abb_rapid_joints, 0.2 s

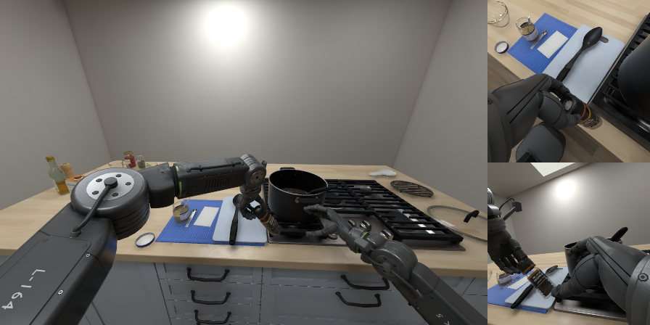R joints 23 51 -19 113 -113 25 -136, 572 -182 186, 36 83 -43, 88 -15 46, 66, tips 13 0 104, 17 79 106, 3 79 105, -11 79 103, -23 80 90. L joints 109 9 -107 67 97 -73 132, 626 -29 179, 10 -60 -80, -41 -75 51, 33, tips 13 -18 104, 17 -63 105, 3 -63 105, -10 -57 102, -23 -59 91. Torso joints 743. Camera 147 3 543, 93 5 -36, 5 -100 0
T_ROB_R: MoveAbsJ [23.4,51.0,-19.0,113.0,-112.9,24.9,-135.9], vmax, fine, tool0;
T_ROB_R: g_MoveTo 66.1;
T_ROB_R: Set_thumb [12.6,0.1,104.4];
T_ROB_R: Set_index [17.3,79.0,105.8];
T_ROB_R: Set_middle [3.5,78.7,105.3];
T_ROB_R: Set_ring [-11.0,78.8,102.5];
T_ROB_R: Set_little [-22.7,79.6,89.7];
T_ROB_L: MoveAbsJ [108.7,8.7,-107.2,67.4,97.1,-72.9,131.7], vmax, fine, tool0;
T_ROB_L: g_MoveTo 32.8;
T_ROB_L: Set_thumb [12.7,-17.5,104.2];
T_ROB_L: Set_index [17.1,-62.9,105.4];
T_ROB_L: Set_middle [3.0,-62.9,104.9];
T_ROB_L: Set_ring [-10.4,-56.8,102.1];
T_ROB_L: Set_little [-22.9,-59.0,91.5];
Set_torso [742.7];

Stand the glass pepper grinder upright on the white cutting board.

T_ROB_R: MoveAbsJ [23.3,51.5,-18.9,113.0,-112.0,24.7,-136.4], vmax, fine, tool0;
T_ROB_R: g_MoveTo 66.2;
T_ROB_R: Set_thumb [12.7,0.1,104.4];
T_ROB_R: Set_index [17.3,79.1,105.7];
T_ROB_R: Set_middle [3.5,78.9,105.3];
T_ROB_R: Set_ring [-11.0,79.0,102.5];
T_ROB_R: Set_little [-22.7,79.8,89.7];
T_ROB_L: MoveAbsJ [110.5,4.2,-111.9,60.1,96.4,-74.4,119.7], vmax, fine, tool0;
T_ROB_L: g_MoveTo 18.3;
T_ROB_L: Set_thumb [15.1,-45.2,95.2];
T_ROB_L: Set_index [16.6,-46.1,101.5];
T_ROB_L: Set_middle [3.6,-53.1,102.2];
T_ROB_L: Set_little [-22.9,-59.7,91.4];
Set_torso [743.8];
